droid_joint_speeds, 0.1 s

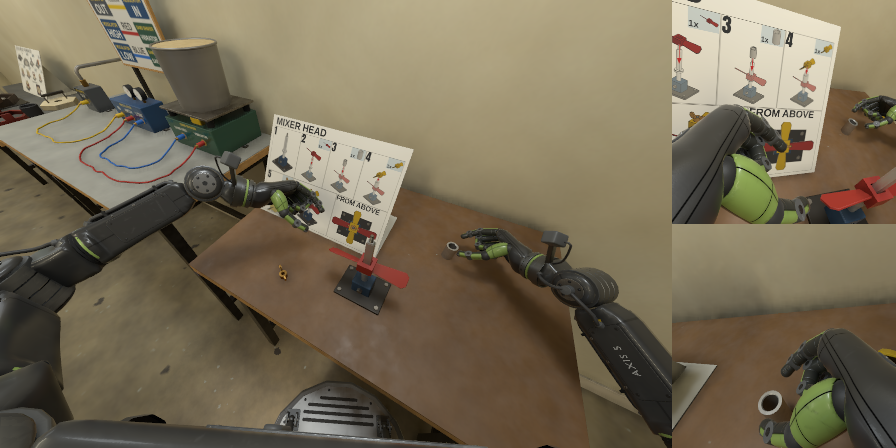R joints -10 52 8 114 -115 39 -125, 479 -310 64, 35 74 -57, 90 -43 -1, 31, tips 15 15 124, 15 79 125, 6 44 74, -10 41 66, -22 39 60. L joints 60 55 -61 105 111 -45 25, 461 81 162, -35 -74 -58, -90 43 0, 34, tips 15 -13 124, 15 -80 126, 6 -44 74, -10 -40 66, -21 -39 59. Torso joints 358. Base. Camera 101 4 527, 68 4 -73, 6 -100 0

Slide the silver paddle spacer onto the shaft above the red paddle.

[0.12, -0.16, -0.25, -0.14, -0.17, -0.11, -0.05, 0.76, -0.001, 0.031, 0.000, 0.000, -0.026, 0.000, 0.000, 0.000, 0.000, 0.000, 0.000, 0.000, 0.000, 0.000, 0.000, 0.00, 0.00, 0.00, 0.00, 0.00, 0.00, 0.00, 0.65, 0.000, 0.000, 0.000, 0.000, 0.000, 0.000, 0.000, 0.000, 0.000, 0.000, 0.000, 0.000, 0.000, 0.000, 0.000, 0.000, 0.000, 0.000, 0.00]
